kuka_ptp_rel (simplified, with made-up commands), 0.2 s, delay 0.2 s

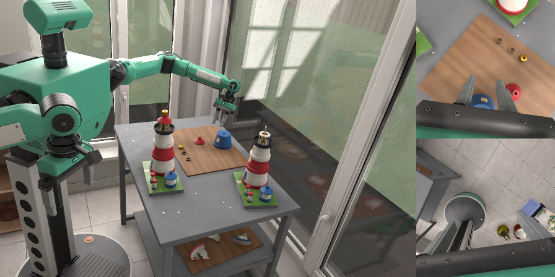R joints 142 73 -119 125 -67 99 -130, 413 -358 427, 0 0 -100, 0 -100 0, 110. L joints 51 84 -61 75 -67 92 -119, 449 639 186, -14 -44 -89, -96 29 0, 37. Torso joints 711. Base. Camera 874 -804 945, -27 83 -50, 93 36 11

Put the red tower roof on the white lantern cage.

L: PTP_REL {A1 -3.38, A2 0.21, A3 -2.00, A4 -2.84, A5 0.85, A6 -0.98, A7 -9.04}
